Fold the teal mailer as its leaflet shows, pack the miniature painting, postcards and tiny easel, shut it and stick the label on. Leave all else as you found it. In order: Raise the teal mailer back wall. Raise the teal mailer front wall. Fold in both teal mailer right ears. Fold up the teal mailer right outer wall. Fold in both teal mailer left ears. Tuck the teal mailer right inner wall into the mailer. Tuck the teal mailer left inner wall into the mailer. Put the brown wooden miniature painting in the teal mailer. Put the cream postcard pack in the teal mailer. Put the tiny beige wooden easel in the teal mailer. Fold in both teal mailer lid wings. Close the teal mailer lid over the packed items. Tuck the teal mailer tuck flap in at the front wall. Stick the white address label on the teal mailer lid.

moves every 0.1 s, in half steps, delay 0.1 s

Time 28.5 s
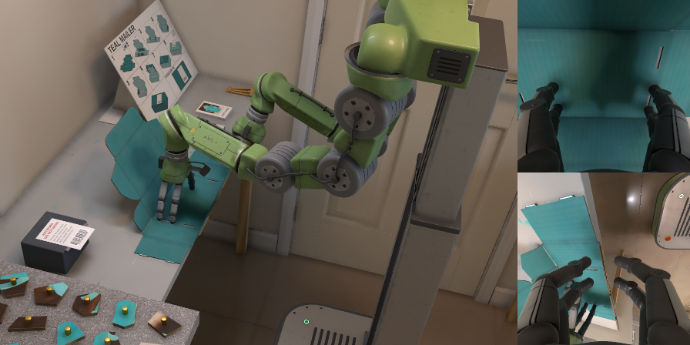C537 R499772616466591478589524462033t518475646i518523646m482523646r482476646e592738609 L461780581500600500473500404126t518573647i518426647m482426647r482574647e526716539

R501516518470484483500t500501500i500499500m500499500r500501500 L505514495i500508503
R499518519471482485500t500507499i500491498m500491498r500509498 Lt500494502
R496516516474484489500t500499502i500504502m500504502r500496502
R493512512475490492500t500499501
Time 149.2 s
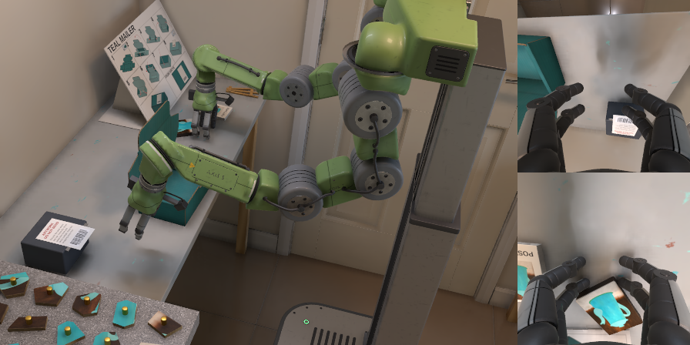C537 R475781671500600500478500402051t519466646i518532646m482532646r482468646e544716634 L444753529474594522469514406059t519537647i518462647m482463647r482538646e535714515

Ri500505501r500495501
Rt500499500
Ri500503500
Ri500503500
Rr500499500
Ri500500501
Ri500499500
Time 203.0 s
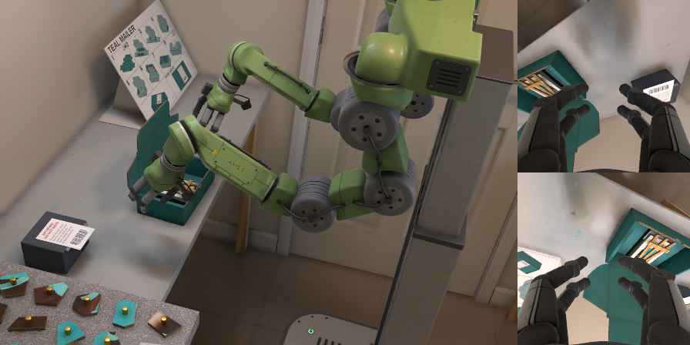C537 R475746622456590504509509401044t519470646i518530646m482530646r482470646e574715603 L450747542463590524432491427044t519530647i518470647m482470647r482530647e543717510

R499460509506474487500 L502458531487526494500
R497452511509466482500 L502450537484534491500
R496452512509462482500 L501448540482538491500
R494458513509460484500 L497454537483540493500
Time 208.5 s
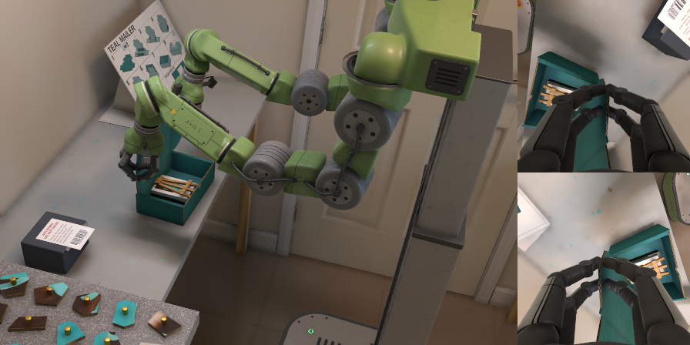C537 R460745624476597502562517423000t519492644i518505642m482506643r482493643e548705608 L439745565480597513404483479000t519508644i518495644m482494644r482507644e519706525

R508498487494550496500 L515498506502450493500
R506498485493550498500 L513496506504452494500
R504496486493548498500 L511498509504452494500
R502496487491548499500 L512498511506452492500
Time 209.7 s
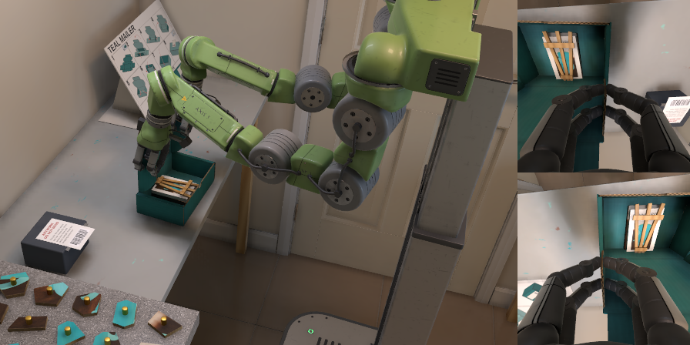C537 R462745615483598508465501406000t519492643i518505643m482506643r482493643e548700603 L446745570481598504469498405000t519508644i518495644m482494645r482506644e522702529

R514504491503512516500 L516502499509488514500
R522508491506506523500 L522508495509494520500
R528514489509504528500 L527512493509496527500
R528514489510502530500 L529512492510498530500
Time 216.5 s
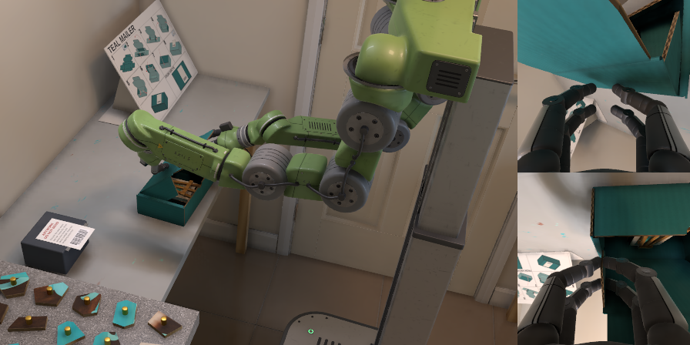C537 R475758611422555531464502407000t519492643i518505643m482506643r482493643e601725600 L453747587514574566442560445022t519519646i518481647m482481647r482519646e517706520

hold
Rt500508496i500488494m500486492r500513494 L503500497500502500500
Rt500501500i500499500m500499500r500501500 L505502496
R502500499501500502500t500499500i500501500m500501500r500499500 L505502496
R505502496t500498500i500501500m500501500r500499500
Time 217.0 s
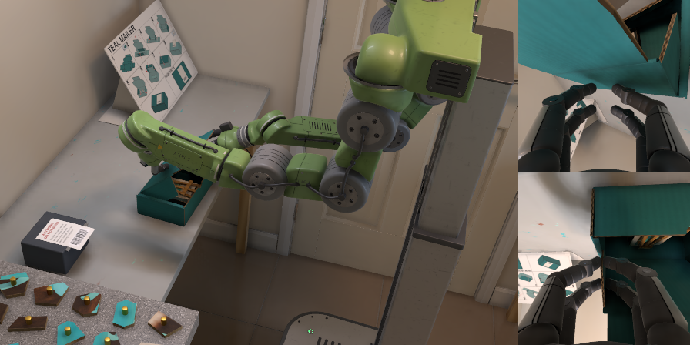C537 R475758611422554531464502407000t519491644i518506643m482508644r482492644e601725600 L454747586515574566442560445022t518519646i518481647m482481647r482519646e517706520

R514502491504500501500t500498500i500501500m500501500r500498500
R527500485506502498500t500498500i500502500m500502500r500498500 Lt500501501
R542498475509504495500t500490501i500512501m500511501r500489501
R553496470510506492500t500495501i500508501m500507501r500492501
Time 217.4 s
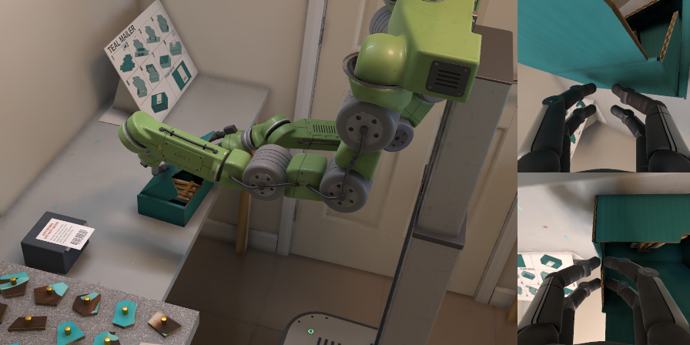C537 R479759609423554534463506407004t519488644i518508643m482509644r482489644e603725600 L454748586515574566442560445021t518519646i518481647m482481647r482519646e518706520

R553498468505506490500t500490502i500512502m500511502r500487501
R543502465499504492500t500495501i500507502r500494501
R535518453489500493500t500491501i500511502m500511501r500491501
R525534441481498494500t500496501i500506501m500505501r500497501 Lt500501500
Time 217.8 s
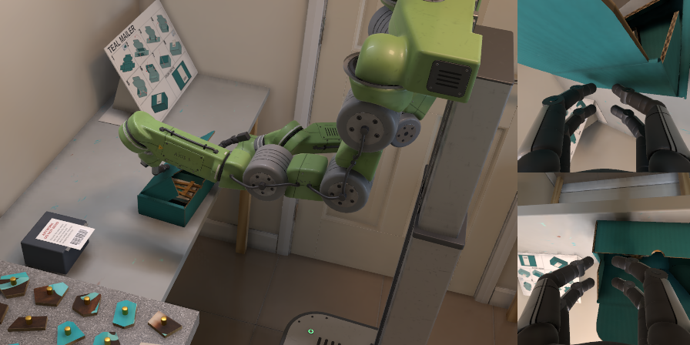C537 R490759601427558537461510408027t519478646i518520646m482521646r482477646e607723604 L454748586515574566442560445022t518519647i518481647m482481647r482519646e518706520

R509540438481496494500t500493501i500509501m500509501r500493501
R492540439485496492500t500497500i500504500m500504500r500497500
R473542437487494492500t500494500i500507500m500507500r500494500
R461542439491494491500t500498500i500502500m500502500r500498500
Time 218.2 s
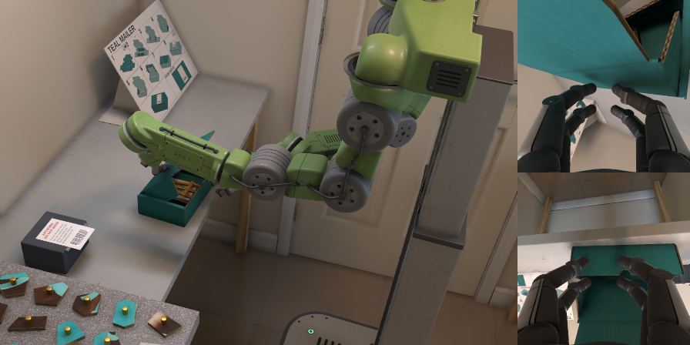C537 R490768588430565528463500407041t519471646i518529647m482529647r482471646e604724605 L454748586515574566442560445022t518519647i518481647m482481647r482519646e518706520

R464534449495494491500t500495500i500505500m500505500r500495500 L504502499
R473522465496496493500t500497500 L508506497
R488510483 L515516495
Re492508496 L521526493t501502501e508506497
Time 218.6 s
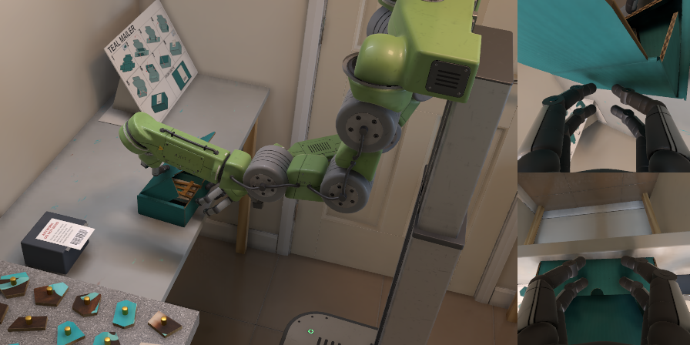C537 R483775578433570523466499406051t519467646i518533647m482532646r482466646e594726599 L454749586515574566442560445022t518519646i518481647m482481647r482519646e518706520

R500498500500498500500 L523530492
R503498501499498498500m500502500 L523528492
R511494496497498492500m500501500 L517522494
R527492491496500487500 L509512497t502501500
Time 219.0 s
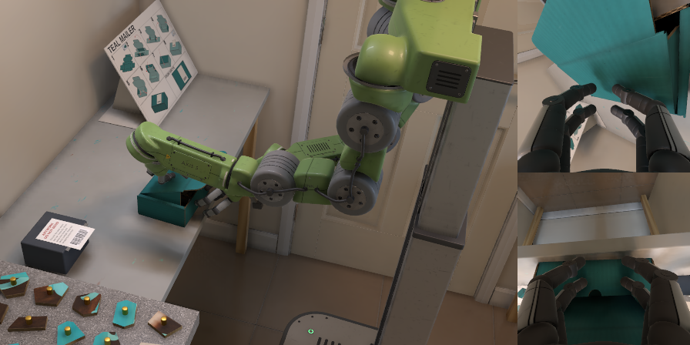C537 R483775578434571522467499406052t519466646i518534646m482534646r482465646e593727599 L458754585514574566441560445022t518519647i518481647m482481647r482519646e522708519

R549486484491500473500 L506506500e500514500
R563480479485500463500
R555474482484500459500 L506508500t500503501
R537468490486500458500t500503500i500497500m500497500r500502500 L508516497t500503501
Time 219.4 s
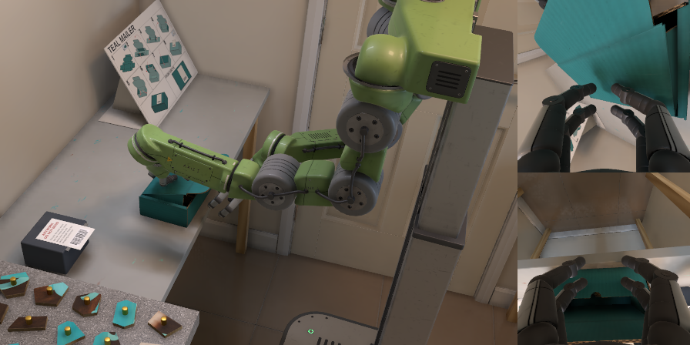C537 R495772573453587514467498406052t519466646i518534646m482534646r482466646e593723599 L459755584515574566442560445020t519518646i518481647m482481647r482519646e523711518

R519458500489500460500t500504500i500496500m500495500r500505500 L508522497t500504501
R507448508491500465500t500505500i500495500 L508520497t500504502
R504450513492500471500t500505500i500495500m500495500r500505500 L506514498
R501458515494500475500t500504500i500495500m500495500r500505500
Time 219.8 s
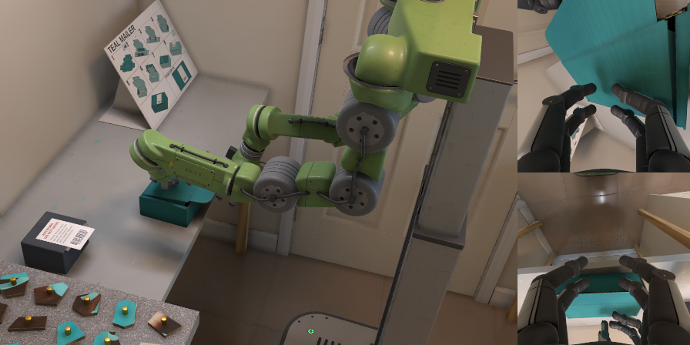C537 R498763574474596508466499406043t519471647i518530647m482530646r482470646e586718596 L460758584515574566442560445021t519518646i518481647m482481647r482519646e524712518

R487472517495500478500t500503499i500495499m500495499r500505499
R473488520495500485500t500511497i500484496m500484496r500516496 Lt500505501
R466496520497500491500t500502500i500497500m500498500r500502500 Lt500505501
R469498515498500494500t500498501i500503501m500503501r500498501
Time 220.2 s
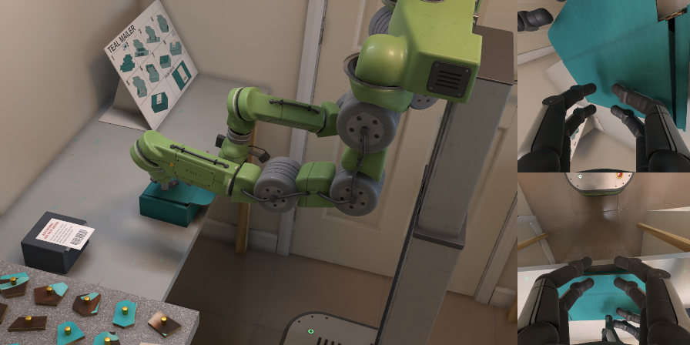C537 R495759577488599504466500406025t519479645i518520645m482520645r482480645e576712594 L460759584515574566442560445021t519518647i518481647m482481647r482519646e524712518

R482498508r500493502
hold
Lt500506502
hold
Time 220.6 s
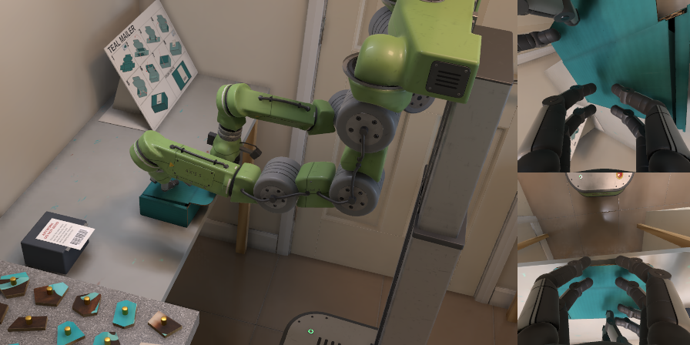C537 R491759579490599503466500406035t519474646i518525646m482526646r482475646e571711594 L460759584515574566442560445021t519518646i518481647m482481647r482519646e524712518

R502500499
R508508497500498500500 L499500498500498500500
R513512496500496500500 L489498497501496502500t500506501i500499500m500499500r500501500
R512510498 L461496504503500508500t500506501
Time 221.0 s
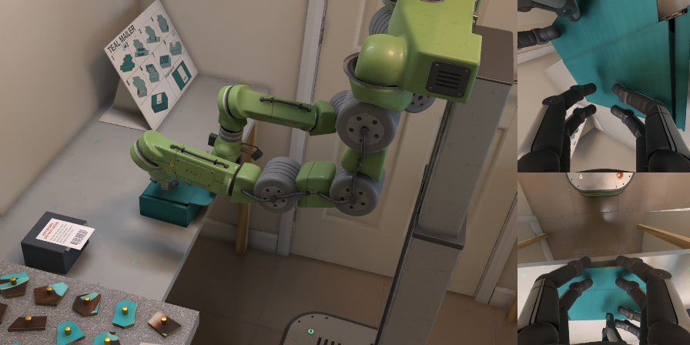C537 R492760579490599503467500405035t519474646i518526646m482526646r482474646e572711594 L460758584514574566442560445022t519519647i518481647m482481647r482519646e524712518

L434496511507506515500t500507501i500498500m500498500r500502500
R502500499 L417498515510508518500
L414502514508508516500t500500499
R502500499 L446510508504504511500t500498499
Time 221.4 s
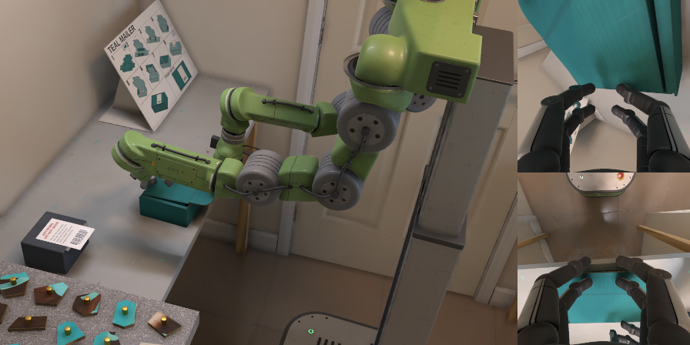C537 R493761578490599503468500405035t519474646i518526646m482526646r482474646e573712594 L445758586510571569434557451030t519525648i518480647m482479647r482521646e514710520

L482518502t500497499
L502526499t500497500
L506530500
R504504501 L508530499501500502500
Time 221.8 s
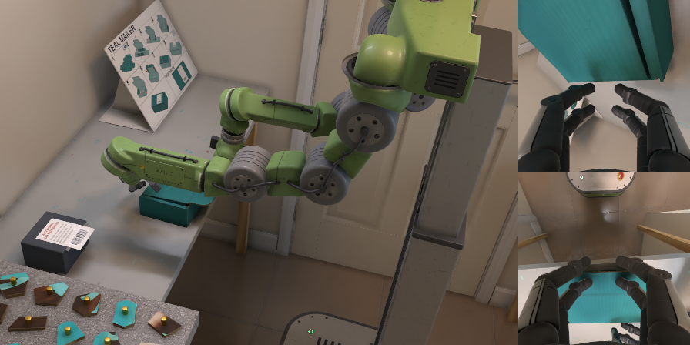C537 R493761578490599503468500405035t519474646i518526646m482526646r482474646e574712594 L440763587509571570432555452027t519522647i518479647m482479647r482521646e508708521

R503512501 L506524498t500499500
R502520499 L506518498
R502524499 L508518499
R503524501500498500500 Li500504500
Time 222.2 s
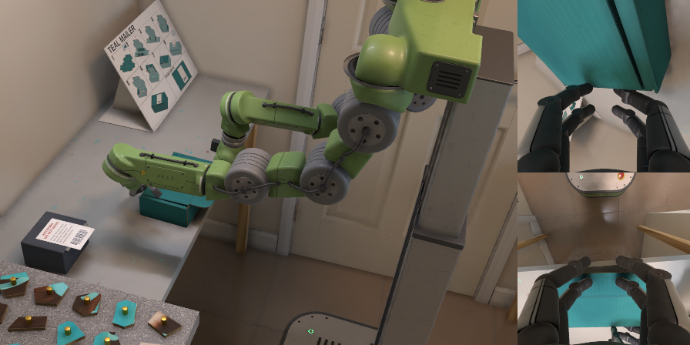C537 R494765578490599503468500405035t519474646i518526646m482526646r482474646e574713594 L440766586508570571432556453029t519521647i518476646m482479647r482521646e508709521

R501522502 Li500505500
R501524502 Li500506500
R499524503r500500501 Li500506500
R495526504m500500501 Li500507500
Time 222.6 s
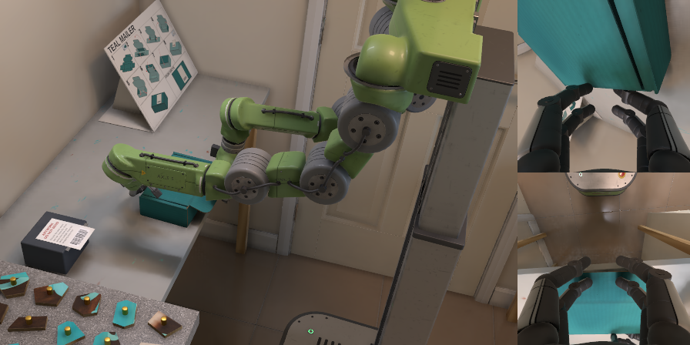C537 R493768578489599503469500405035t519474646i518526646m482526646r482474646e574715594 L440766587508570571432556453029t519521647i518476646m482479647r482521646e508709521

R491528505
R489526506 Li500508500
R491520505 L509516501
R495514504m500501501
